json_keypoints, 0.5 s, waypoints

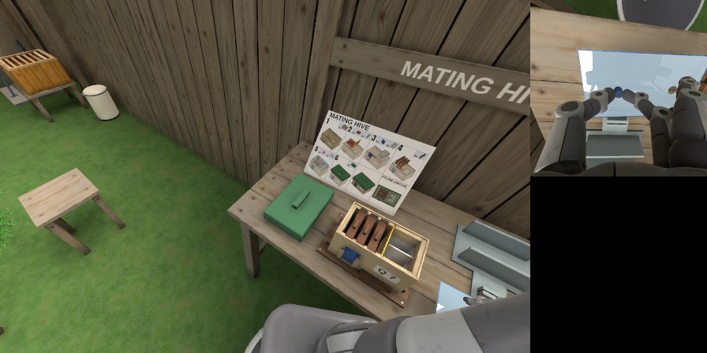R 187 -434 901, 3 5 -100, 43 90 6, 10, tips 0 -18 175, 30 106 172, 0 16 177, -30 106 171. Base. Head 9 47. Camera 19 169 1566, 67 11 -73, 16 -99 0
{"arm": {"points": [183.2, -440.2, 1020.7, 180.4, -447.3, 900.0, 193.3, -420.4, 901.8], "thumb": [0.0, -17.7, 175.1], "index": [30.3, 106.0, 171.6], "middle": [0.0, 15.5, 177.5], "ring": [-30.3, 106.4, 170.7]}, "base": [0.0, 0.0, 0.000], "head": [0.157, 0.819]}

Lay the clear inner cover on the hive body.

{"arm": {"points": [238.7, -369.7, 1121.9, 237.7, -371.1, 1001.5, 246.7, -353.3, 1002.8], "thumb": [0.0, -3.7, 169.6], "index": [30.3, 108.5, 170.2], "middle": [0.0, -6.6, 166.9], "ring": [-30.3, 99.4, 174.7]}, "head": [0.156, 0.817]}
